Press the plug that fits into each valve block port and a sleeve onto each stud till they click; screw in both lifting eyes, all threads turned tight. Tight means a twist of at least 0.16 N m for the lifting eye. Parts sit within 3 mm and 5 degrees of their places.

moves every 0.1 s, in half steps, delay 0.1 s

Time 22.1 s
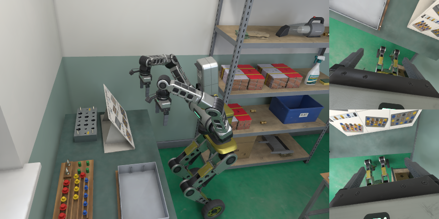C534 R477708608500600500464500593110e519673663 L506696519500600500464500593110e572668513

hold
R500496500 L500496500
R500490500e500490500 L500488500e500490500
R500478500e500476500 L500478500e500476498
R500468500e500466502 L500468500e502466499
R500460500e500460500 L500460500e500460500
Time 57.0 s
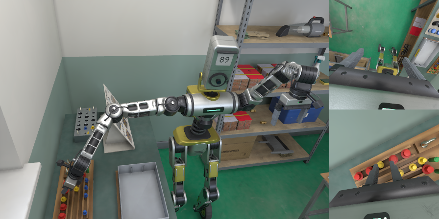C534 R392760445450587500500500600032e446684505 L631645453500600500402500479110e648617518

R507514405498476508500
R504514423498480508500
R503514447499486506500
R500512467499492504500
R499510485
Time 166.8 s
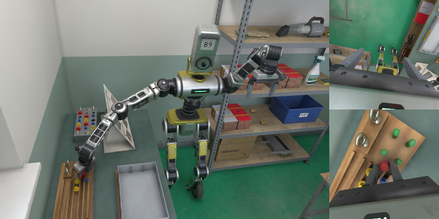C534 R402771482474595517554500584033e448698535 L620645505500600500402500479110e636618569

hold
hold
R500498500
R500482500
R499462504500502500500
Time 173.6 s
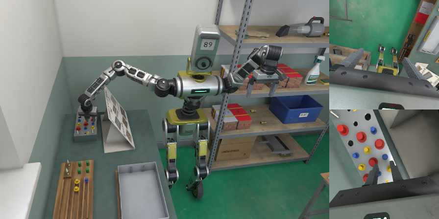C534 R392754579498594533600500506032e438666605 L620645505500600500402500479110e636618569

R506500390504448501500
R504502392502448500500
R504502392502448500500e486522449
R504504390502448500500e487528445
R506504390501448502500
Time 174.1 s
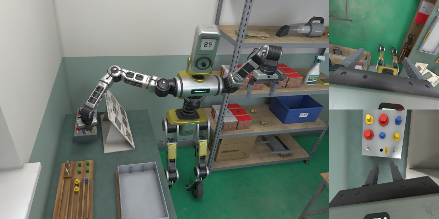C534 R393754549481593530584500554032e434668590 L620645505500600500402500479110e636618569

R506506390501448502500
R504506390501448502500
R504508390501448504500
R507508388501448504500
R507508388501448502500
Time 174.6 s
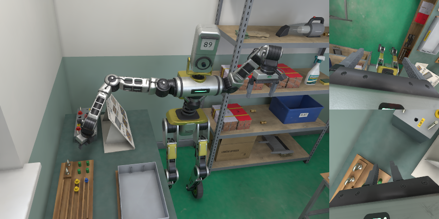C534 R395756519466592519548500588032e432676574 L620645505500600500402500479110e636618569

R507508388501448502500
R507510388499448504500
R507512388499448504500
R509512387499448504500
R509514387497448503500
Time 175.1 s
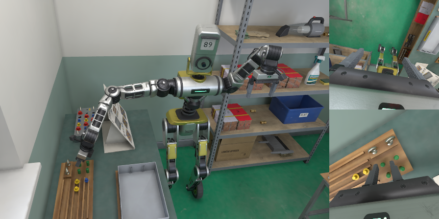C534 R397759488459591501501499600032e435685556 L620645505500600500402500479110e636618569

R508514391497448503500
R508514401499454504500e541524432
R508516417499462504500
R504514441497472503500
R503516464498484501500
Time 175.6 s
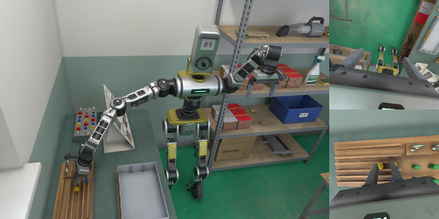C534 R399763462460590483460499591032e446693537 L620645505500600500402500479110e636618569

R500512484498492500500
R499508494
R498504500
hold
hold
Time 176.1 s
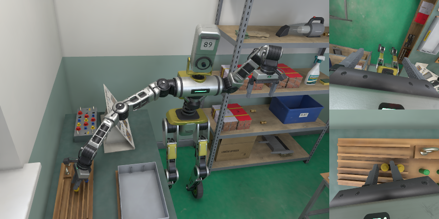C534 R399766458461590480454500589032e450696532 L620645505500600500402500479110e636618569

R500502500
R504510499
R507518498
R504522499
R502522500
hold
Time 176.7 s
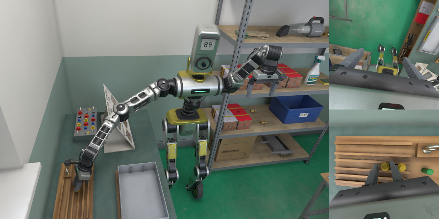C534 R400769458461590480455500589032e451698531 L620645505500600500402500479110e636618569

R500504500
hold
hold
R500500500500500502468
hold
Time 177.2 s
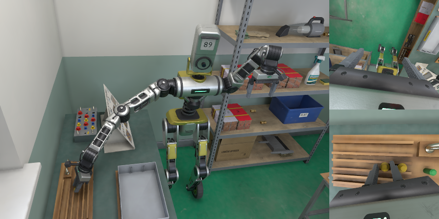C534 R400771458461590480455500589032e452699531 L620645505500600500402500479110e636618569

hold
hold
R500496500
R500482500
R499464504500502498500
R493456529500510498500
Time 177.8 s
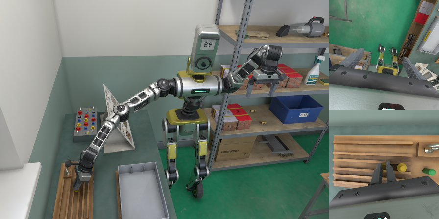C534 R400769458460590480455500589012e451698532 L620645505500600500402500479110e636618569

R483456560500518500500
R477464587500524500500
R475472601500526500500
R474478607500526498500
R474480607500528498500
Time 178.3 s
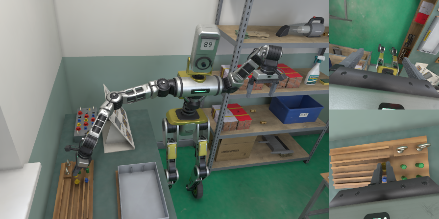C534 R396758475457589486470500595012e438688549 L620645505500600500402500479110e636618569

R474482609502528499500
R474484609502526499500
R474486609500526500500e488464573
R474488609500528500500e494472575
R474488607500528498500e498472565
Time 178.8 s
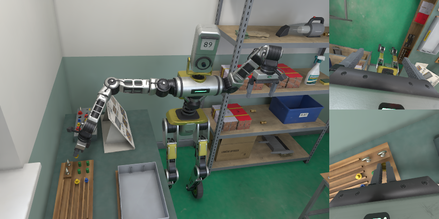C534 R389753505456590498495500600012e432677570 L620645505500600500402500479110e636618569

R474488607500528498500e503468563
R474490609502526500500e506470559
R475492609502526500500
R474492607500526500500
R474492607500528500500
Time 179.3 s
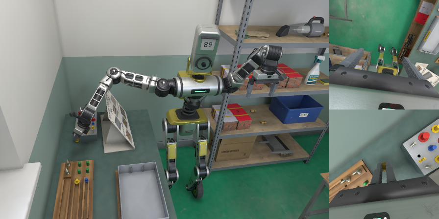C534 R381751535457590509521500598012e433669588 L620645505500600500402500479110e636618569

R475494609500528500500
R475496609500526500500
R474496607500526500500e515494547
R474498607500526500500
R476502607500526498500
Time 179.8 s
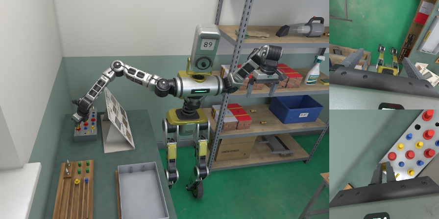C534 R374749565460590519545501589012e437664601 L620645505500600500402500479110e636618569

R476504607500526498500
R476508607502528500500
R476512605502528500500
R480518592500524500500
R484522574500520502500
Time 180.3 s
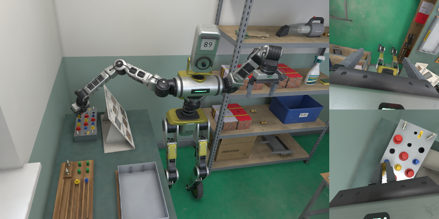C534 R368751594467590529566500575012e440666609 L620645505500600500402500479110e636618569

R488526549500514502500
R493528527500508500500
R497520512
R500510502
R500504500
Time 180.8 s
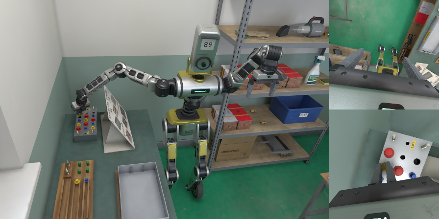C534 R365757606471590532574500567012e439672611 L620645505500600500402500479110e636618569

hold
hold
hold
R500508498
R500516498
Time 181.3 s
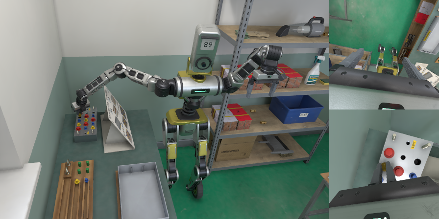C534 R365758606471590532574500567012e439672611 L620645505500600500402500479110e636618569

R499520498
R498520500
R500522502
R500522502
R499520504
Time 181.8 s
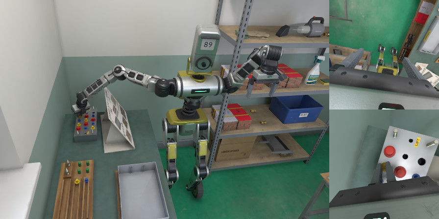C534 R365763606470590532574501567012e438675609 L621645505500600500402500479110e636618569

hold
R500508502
R502498500
R502496500
hold
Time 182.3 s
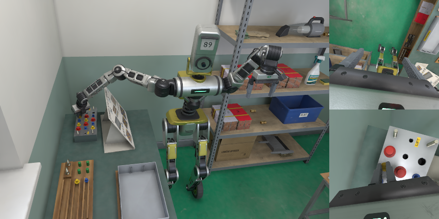C534 R365763606470590532574500567012e438675609 L620645505500600500402500479110e636618569

hold
hold
R500500500
hold
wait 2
R500500500500500500520
